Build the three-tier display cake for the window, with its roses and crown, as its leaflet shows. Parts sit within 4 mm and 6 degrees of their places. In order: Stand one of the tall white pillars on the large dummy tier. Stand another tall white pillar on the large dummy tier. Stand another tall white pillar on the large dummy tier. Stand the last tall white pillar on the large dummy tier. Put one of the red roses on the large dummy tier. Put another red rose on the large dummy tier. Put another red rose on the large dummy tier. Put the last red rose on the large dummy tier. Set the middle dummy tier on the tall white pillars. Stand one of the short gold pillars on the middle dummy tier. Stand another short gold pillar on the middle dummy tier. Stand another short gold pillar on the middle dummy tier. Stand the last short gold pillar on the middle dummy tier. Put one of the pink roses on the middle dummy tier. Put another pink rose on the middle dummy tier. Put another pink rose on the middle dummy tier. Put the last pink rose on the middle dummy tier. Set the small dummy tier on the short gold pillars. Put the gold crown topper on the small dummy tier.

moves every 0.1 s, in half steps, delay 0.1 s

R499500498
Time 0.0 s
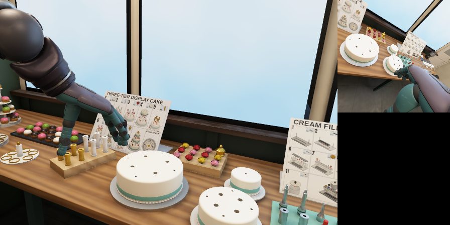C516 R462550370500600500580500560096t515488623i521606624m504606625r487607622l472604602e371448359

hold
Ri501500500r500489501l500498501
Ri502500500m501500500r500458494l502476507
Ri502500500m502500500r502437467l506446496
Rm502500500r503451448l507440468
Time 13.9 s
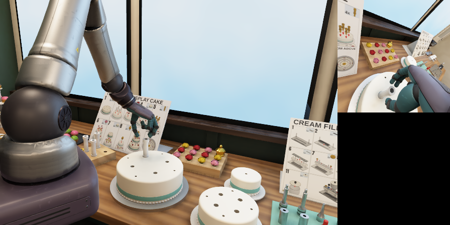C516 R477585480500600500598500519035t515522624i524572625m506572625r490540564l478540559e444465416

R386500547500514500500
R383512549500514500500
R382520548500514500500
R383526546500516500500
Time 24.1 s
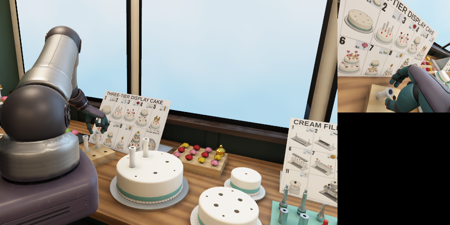C516 R419605527500600499590500545027t515526624i524567625m506568625r490540566l478539559e422504443

R500506497t500503500i500496500m500495500
Rt500502500i500498500m500495500
Rt500502499m500499499
Rt501508498i499497499m500498498r500500498l501500498
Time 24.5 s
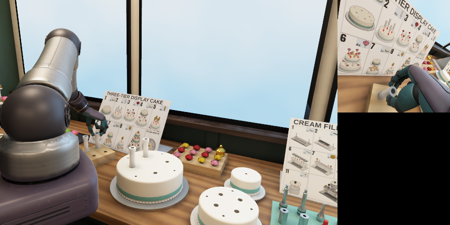C516 R419606527500600500590500545019t515529624i524563625m506565626r490540566l478539559e422504443

Rt501509497i499497499r500500497
Rt501509498i499496499m500496499r500500497l501501497
R500478497r500500497
R500446497m500495499r500500497l500500498
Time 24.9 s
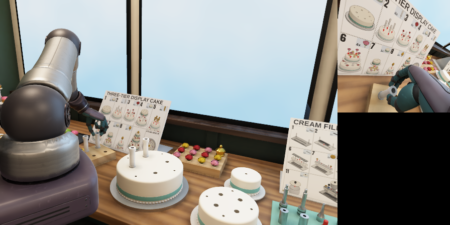C516 R419606527500600500590500545017t515532624i524563625m506565625r490540563l479540556e422504443

R517422496t500507498r500500497l500500498
R546418492500502500500r500500497l500500498
R580428485500504500500e552444483
R608442479500504500500r500501498l500501498
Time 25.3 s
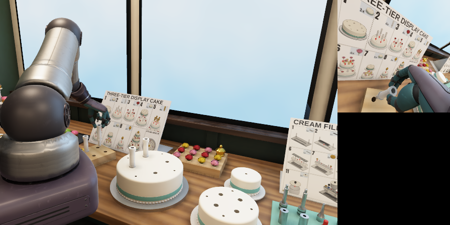C516 R423594527500600500590500544017t515531624i523562625m506565625r490540559l479540554e424497441

R622452472500506500500
R629460464500506500500
R629464457499506498500r499501498l500501498
R628468448499506498500
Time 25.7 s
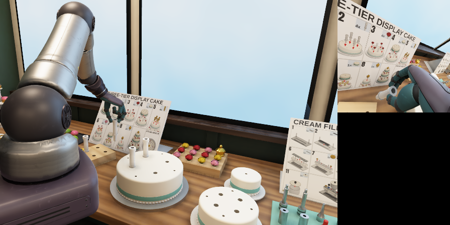C516 R444586522500600500591500541017t515531624i523562625m506565625r490541558l478541552e435487436

R625470441500506500500
R622472433500506500500r500502499
R617474424500508500500
R613478417500508500500e546452450
